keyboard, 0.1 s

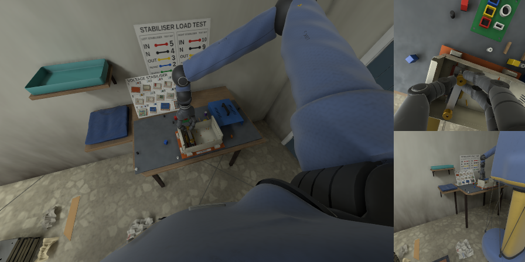R -65 673 539, 0 100 0, 84 0 55, 10, tips 0 -17 176, 15 17 178, -15 16 178. Base. Head -17 53. Camera 1571, 0 80 60, 100 0 0

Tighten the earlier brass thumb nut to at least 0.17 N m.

> e10 x10
